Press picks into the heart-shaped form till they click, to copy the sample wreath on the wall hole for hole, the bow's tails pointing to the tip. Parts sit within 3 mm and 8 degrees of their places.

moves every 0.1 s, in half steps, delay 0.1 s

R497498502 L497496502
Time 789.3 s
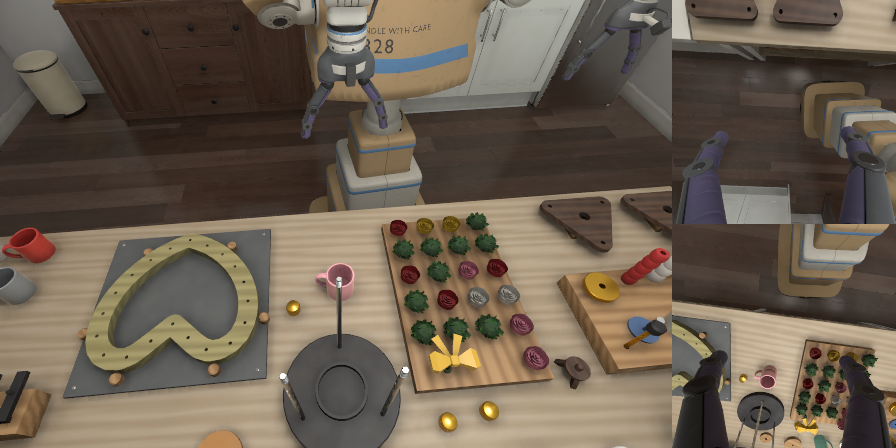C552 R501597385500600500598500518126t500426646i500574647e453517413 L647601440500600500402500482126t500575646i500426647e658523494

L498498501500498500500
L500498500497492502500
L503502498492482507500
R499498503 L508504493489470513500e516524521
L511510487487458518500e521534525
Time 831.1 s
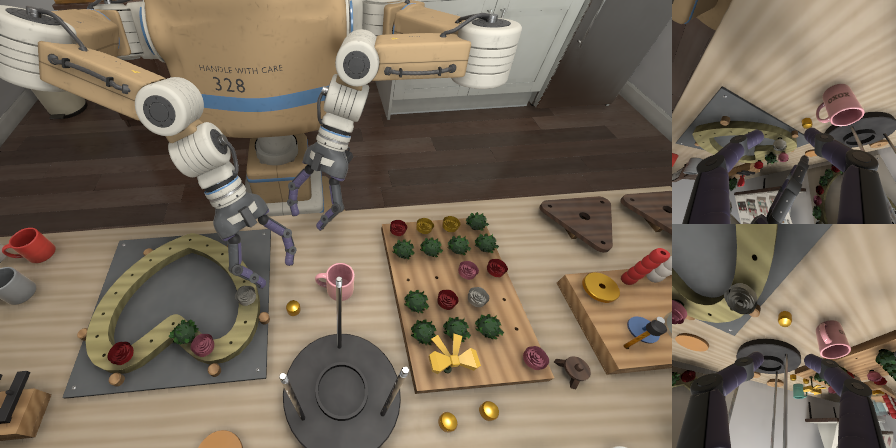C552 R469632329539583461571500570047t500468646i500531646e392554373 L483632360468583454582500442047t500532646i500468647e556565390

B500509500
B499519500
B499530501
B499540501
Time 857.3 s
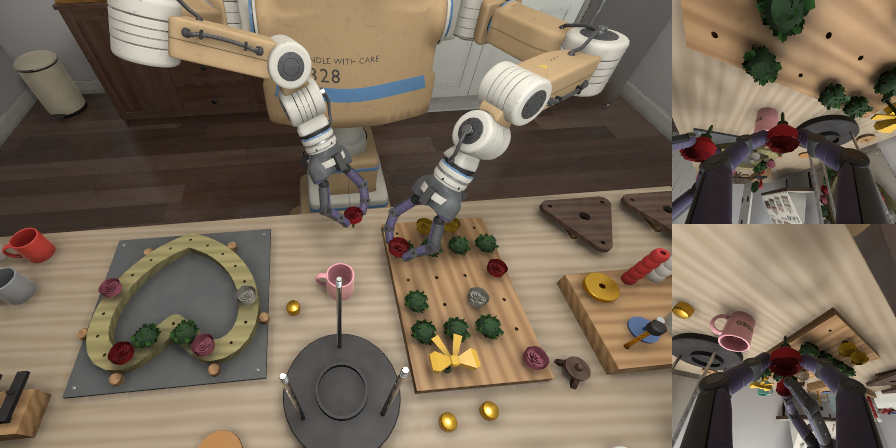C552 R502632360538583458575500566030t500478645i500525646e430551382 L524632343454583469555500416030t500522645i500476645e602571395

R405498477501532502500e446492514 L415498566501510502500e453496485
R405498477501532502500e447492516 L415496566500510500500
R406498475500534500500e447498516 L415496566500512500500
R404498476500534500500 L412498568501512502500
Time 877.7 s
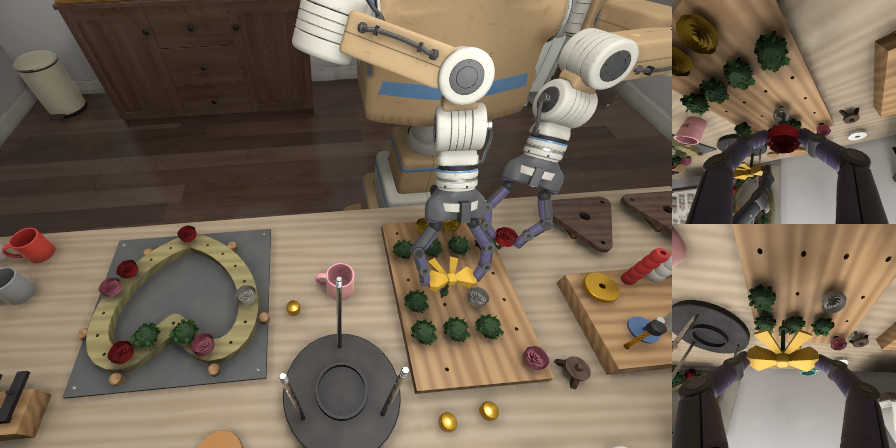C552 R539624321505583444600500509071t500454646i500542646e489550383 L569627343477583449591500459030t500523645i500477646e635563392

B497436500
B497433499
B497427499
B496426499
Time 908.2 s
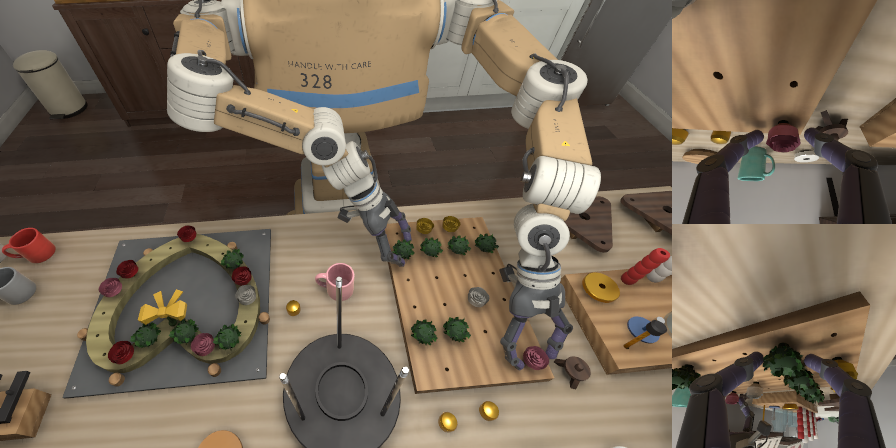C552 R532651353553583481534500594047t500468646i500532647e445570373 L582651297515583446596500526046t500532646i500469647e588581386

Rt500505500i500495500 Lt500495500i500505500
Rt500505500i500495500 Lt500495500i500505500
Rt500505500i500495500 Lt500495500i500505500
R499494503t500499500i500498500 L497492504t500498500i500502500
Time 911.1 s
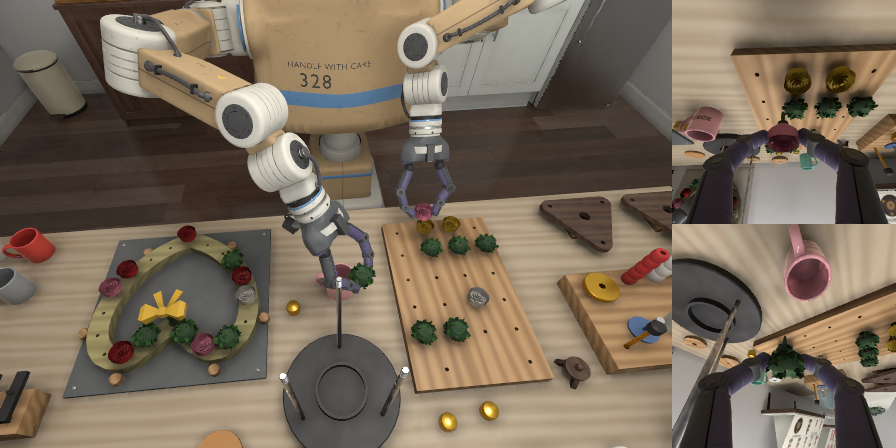C552 R507627323549583473549500587030t500477645i500524646e428557374 L541632364506583444600500509029t500522645i500476646e574538396

B500492500
B500482501
B500472501
B500463501
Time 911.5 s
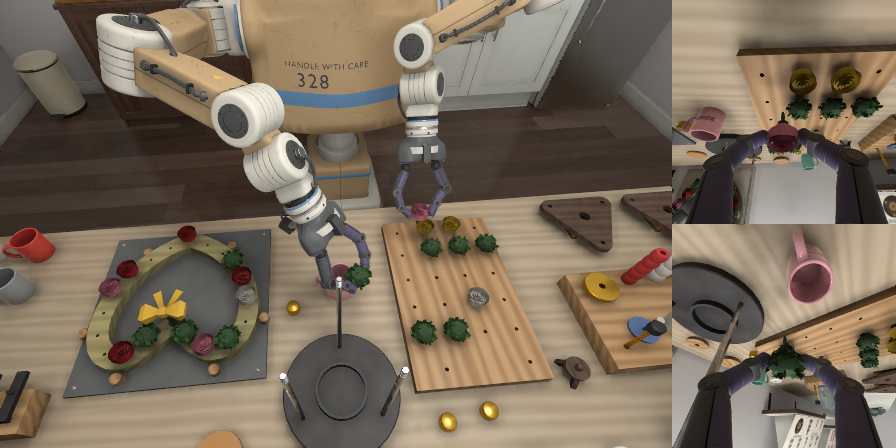C552 R503627322548583473549500587030t500477645i500524646e421557373 L537632363505583444600500510029t500522645i500476646e567538395

L497496502 B500454501
B500446502
B500439502
B500434502
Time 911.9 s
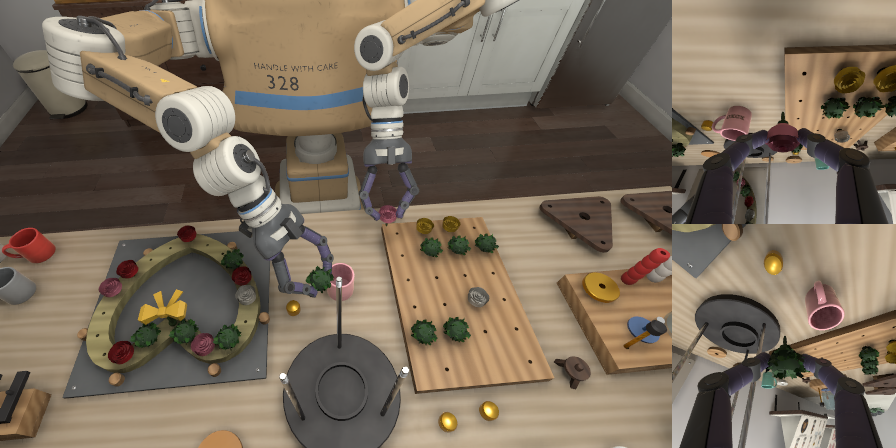C552 R483627321549583473549500587030t500477645i500524646e400557371 L517632362506583444600500510029t500522645i500476646e546538393

B499432501
B499428502
B500427502
B500427502
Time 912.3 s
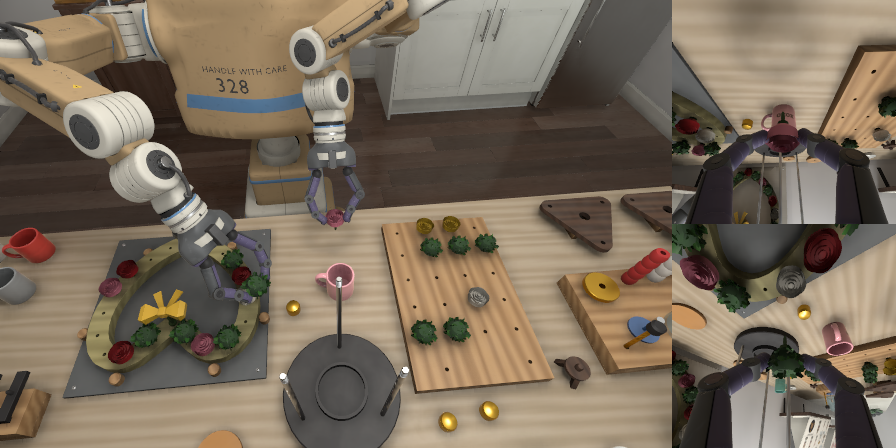C552 R459627318549583473548500587030t500477645i500524646e380557369 L493632360506583444599500510029t500522645i500476646e526538392

B500429502
B500433502
B500438501
B499445501
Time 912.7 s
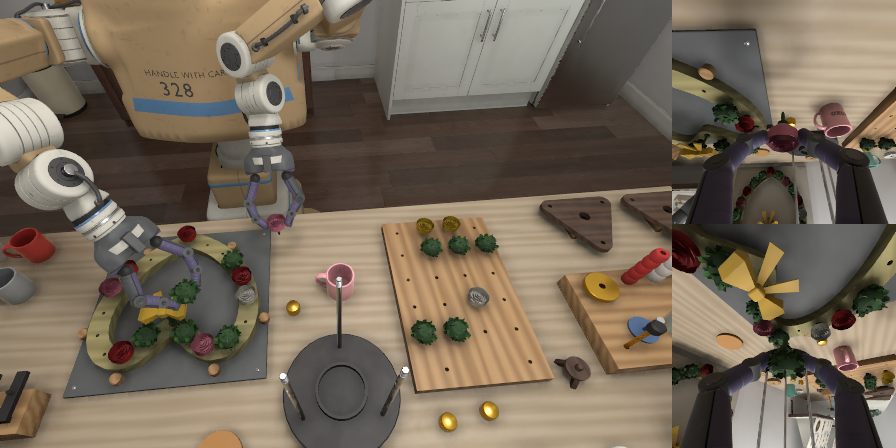C552 R430627315549583473548500588030t500477645i500524646e351557365 L464632357507583445599499511029t500522645i500476646e497538389

B499451501
B500459501
B500469501
B500477501
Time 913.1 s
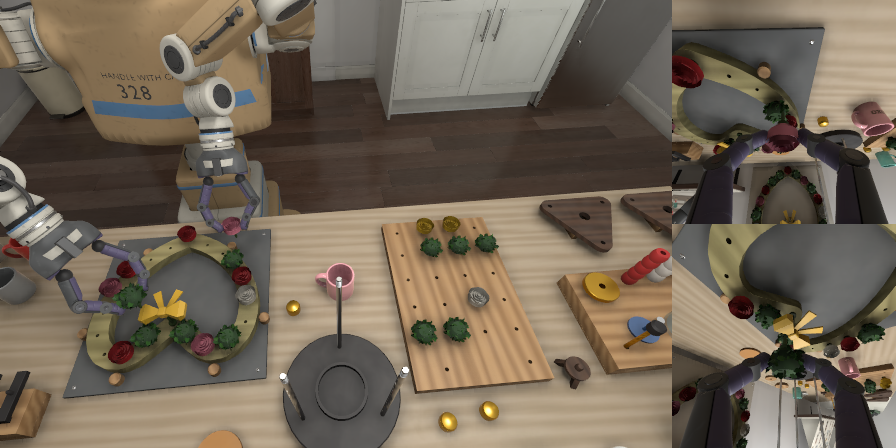C552 R408627313549583473548500588030t500477645i500524646e328557362 L442632355507583444599499511029t500522645i500476646e474538387

B500489500
hold
hold
hold
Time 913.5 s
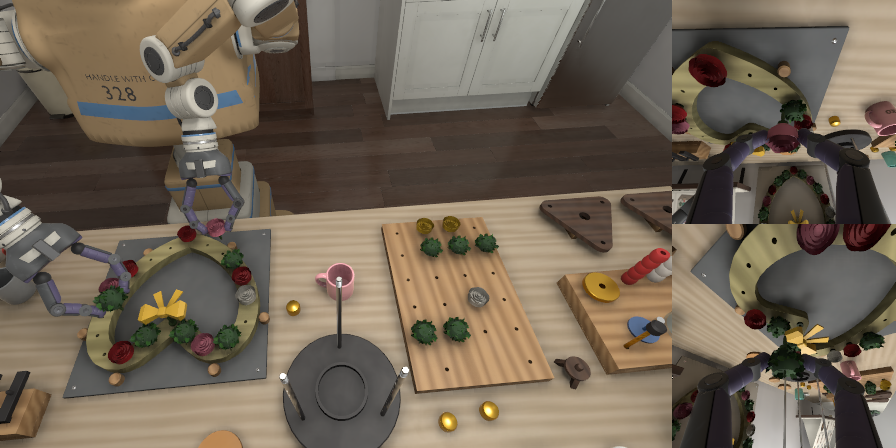C552 R405627313549583474548500588030t500477645i500524646e325557362 L438632354507583444599500511029t500522645i500476646e471538387

hold
hold
hold
hold
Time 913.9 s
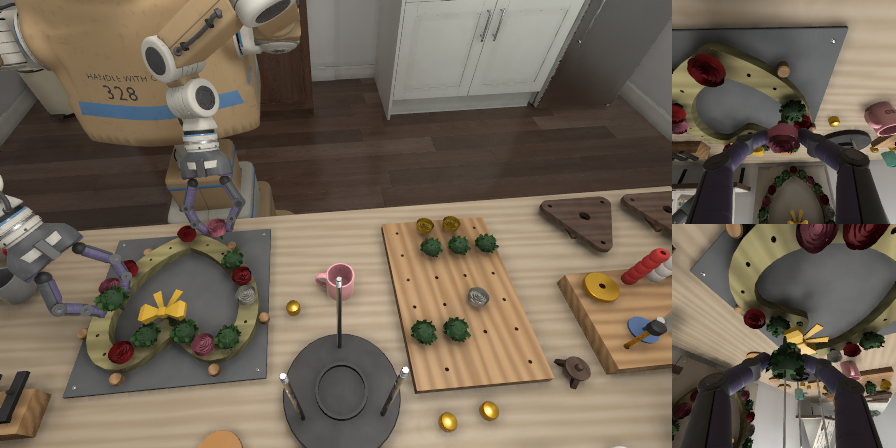C552 R405627313549583474548500588030t500477645i500524646e325557362 L438632354507583445599500511029t500522645i500476646e471538387

R479498482 L489504501
R458500462 L478512498500502500500
R443512447500502500500 L480522497
R446528448 L488530500
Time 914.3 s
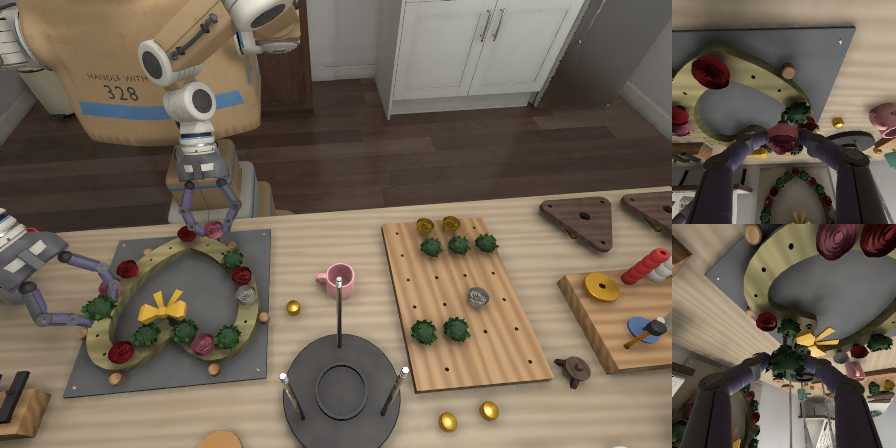C552 R400627307549583474548500588030t500477645i500524646e323558362 L436634354506583445599500511029t500522645i500476646e469539386

R461548462 L497530502498502501500
R479558479498502501500 L499526503
R493554495 L502520503
R498540501 L502516503
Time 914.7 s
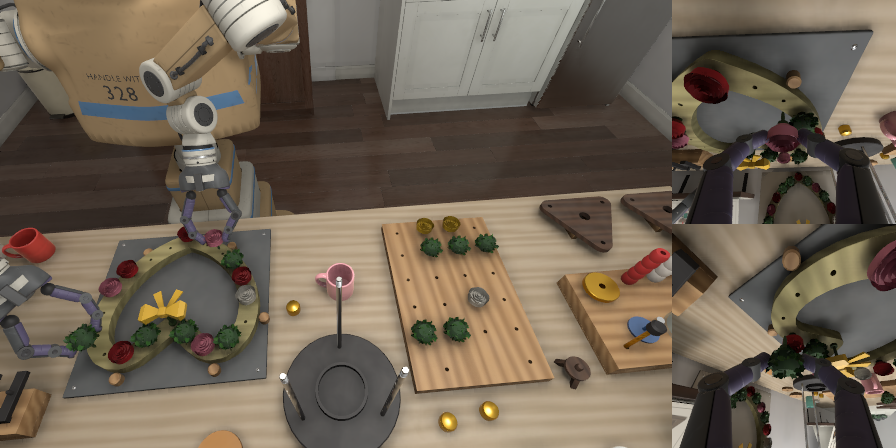C552 R392639300549583473549500587030t500477645i500524646e322566360 L435641353506583444600500510029t500522645i500476646e466545382

R500522504499502498500 L500508504
hold
R499498503
hold
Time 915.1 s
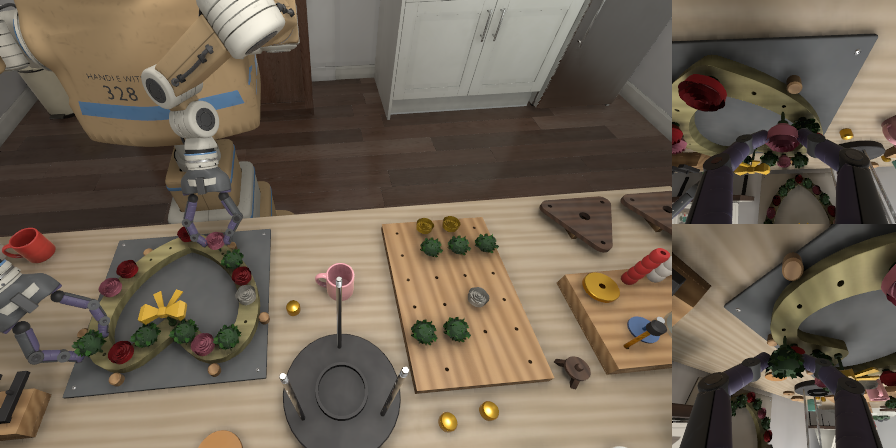C552 R392642300549583472549500587030t500477645i500524646e322568360 L435642354506583444600500510029t500522645i500476646e465546382

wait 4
R499504503 L503504501
R497512504 L503512501
R497518504 L504518503
R499518503 L501518502
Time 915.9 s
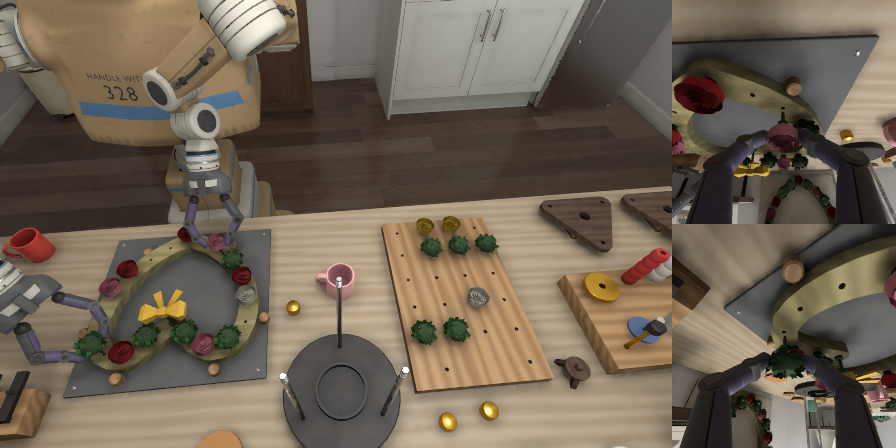C552 R392644300549583472549500587030t500477645i500524646e322569360 L435644353506583444600500510029t500522645i500476646e465547381

R499512503 L500512504
L499502503500502500500
hold
hold
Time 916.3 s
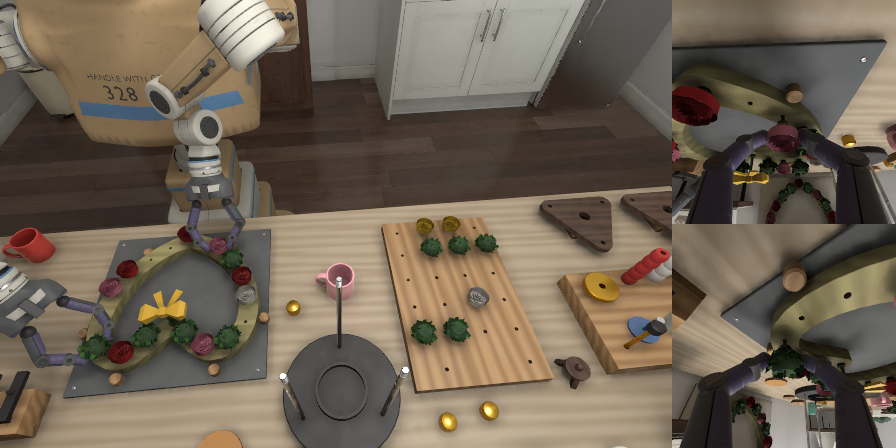C552 R392647300549583472549500587030t500477645i500524646e322571360 L435646353505583444600500509029t500522645i500476646e465550380

R501504502 L502506503
R502512503 L502514503
R500518504 L500518504
R500518504 L499518503
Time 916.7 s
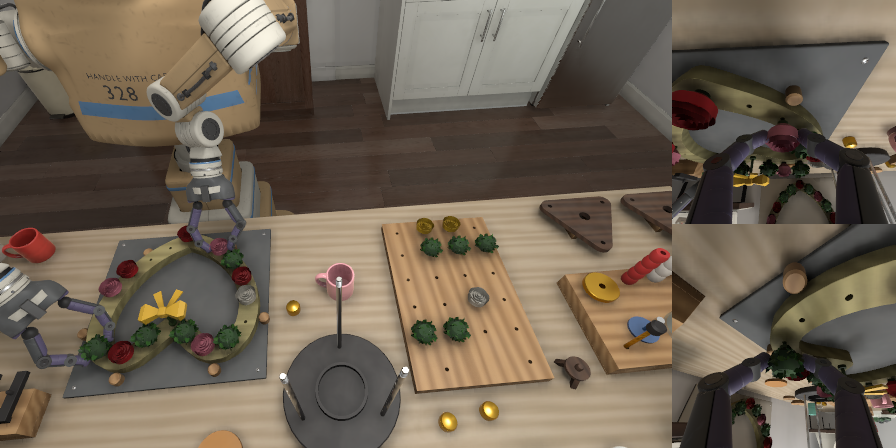C552 R392648300549583472549500587030t500477645i500524646e322572360 L435649354505583444600500509029t500522645i500476646e465552379

R500516504 L499518503
R500522504501500502500 L499522503
R500524504 L501522502
R500524504 L501522502
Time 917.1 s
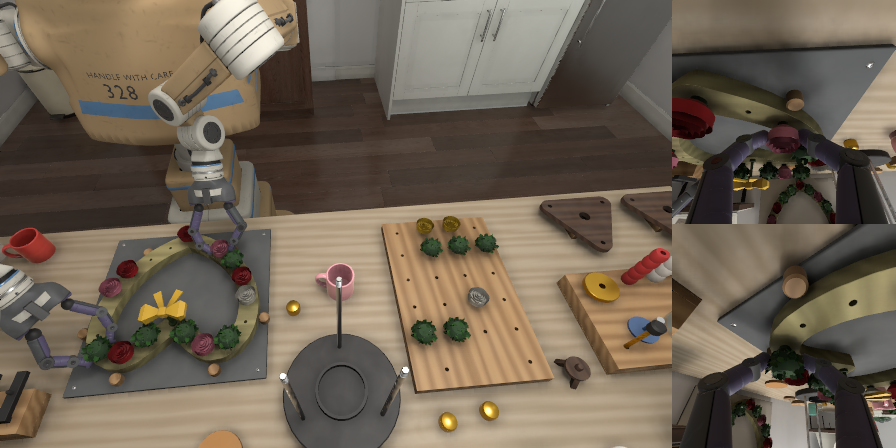C552 R392649300549582471550500587030t500477645i500524646e322573360 L435650353505582443600500509029t500523645i500477645e464553379

hold
hold
R500512504t500516494i500475491 L502512503t500484495i500524492
R500504504t500499500i500499500 L502502503t500500501i500501501
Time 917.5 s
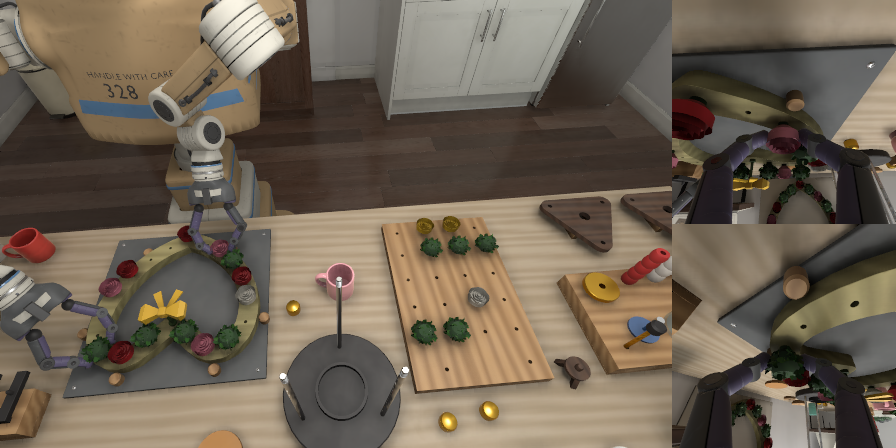C552 R392650300550582471550500587030t500477645i500524645e323574359 L435650353505582443600500509029t500523645i500477645e464554379

R500502504t500498500i500502500 Lt500502500i500499500
R500498504t500496500i500503500 L499498503t500504500i500497500
R500472504t500494500i500505500 L499472503t500506500i500496500
R502442508t500493501i500506501 L500444504500502500500t500507500i500495500e517454518
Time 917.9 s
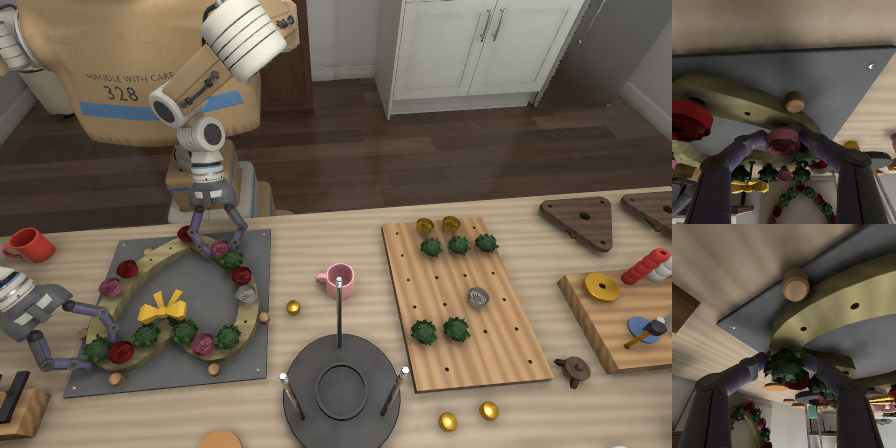C552 R392650300549583473550500587036t500474645i500526646e323573360 L435650353505583444600500509035t500525645i500474646e465553379

R512420514500506500500t500496501i500504501 L498432501500516500500i500496501e543448524
R530418520500512500500 L493434495500530500500
R558434534500514500500 L482442480500538500500t500500501
R579464547501514502500 L471458468501538502500
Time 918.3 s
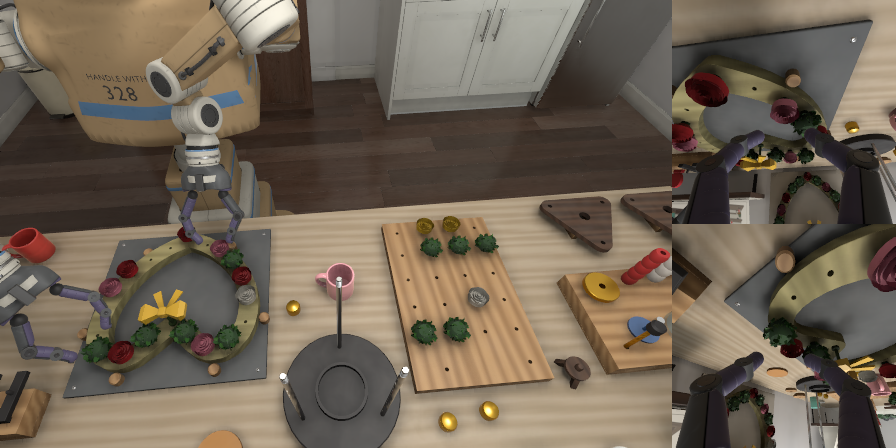C552 R394636302548583470553500585047t500468646i500531647e322565360 L434638353499583444600500498046t500532645i500469646e472543384

R586484551501514502500e566486504 L460474458501538502500
R576494547500512500500e565492505 L460486458498536501500
R546498529500508500500 L475494475498524501500
R517498514 L488496491
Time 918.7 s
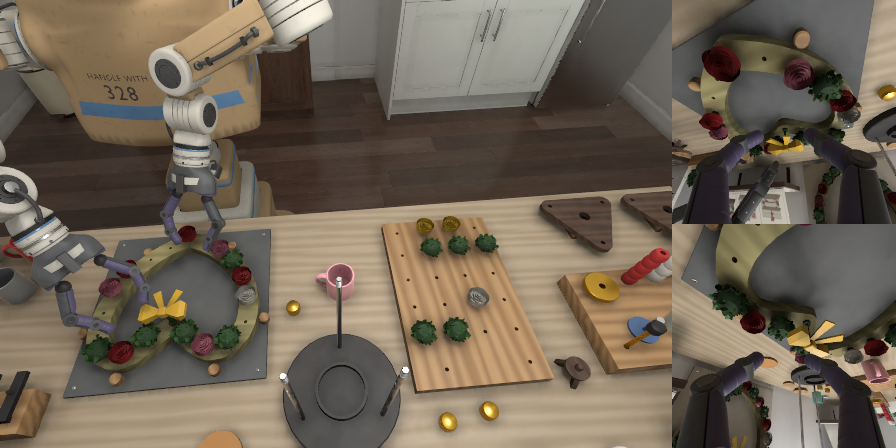C552 R410632311544583466561500579047t500468646i500532647e333561361 L427632345485583447596500472046t500532646i500469646e482544385

hold
hold
hold
hold
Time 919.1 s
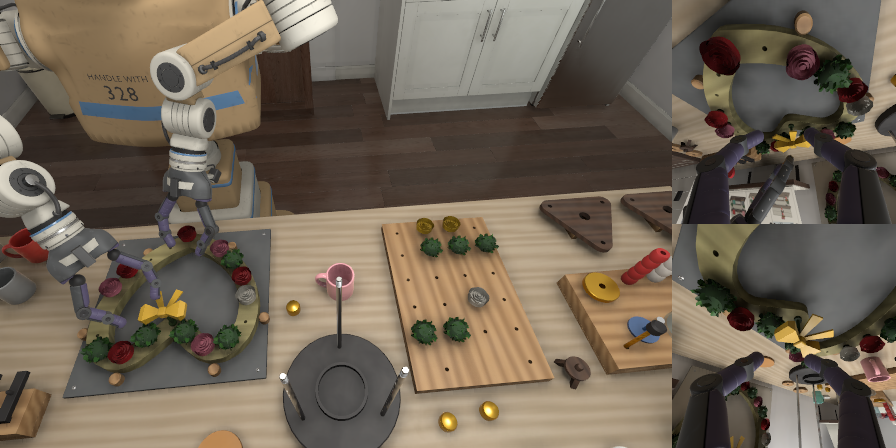C552 R413632312543583465562500578047t500468646i500532647e335561362 L425632343482583447595500468046t500532646i500469646e484545385

L499500503
L497502504
L497500504
R497498504
hold
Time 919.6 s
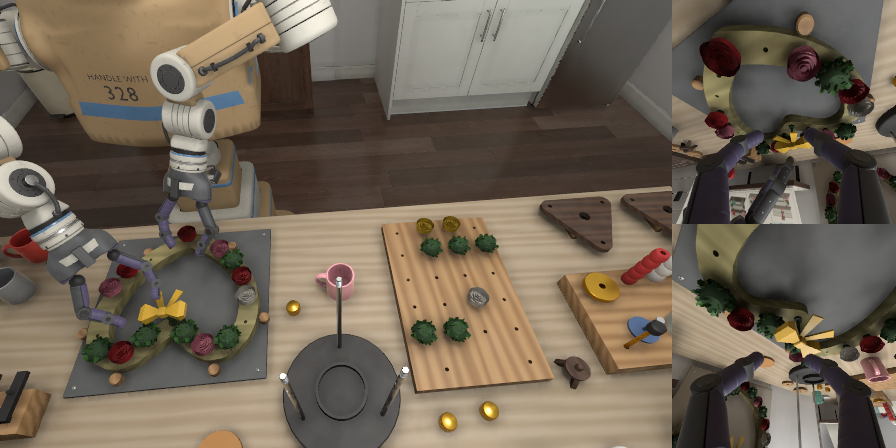C552 R413632312543583465562500578047t500468646i500532647e335561362 L425633343482583447595500468046t500532646i500469646e484546385

hold
B500501500
B500506500
B500514500
